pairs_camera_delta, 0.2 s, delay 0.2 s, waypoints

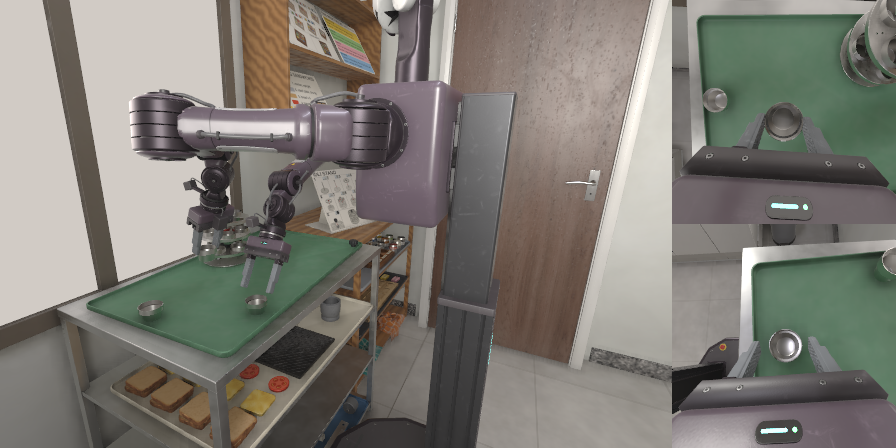R -199 157 875, -23 95 -23, -91 -12 39, 68. L -351 60 932, -30 85 42, 52 -23 82, 54. Base. Camera 464, 1 -96 -27

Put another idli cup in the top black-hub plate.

R: position x=+1 y=+8 z=+2 rotation rx=-0.1 ry=+0.0 rz=+0.1 | L: position x=+7 y=-69 z=+85 rotation rx=+0.1 ry=+13.7 rz=+3.7 grip=-4 | base forward=+0 left=+0 turn_left=+0.1
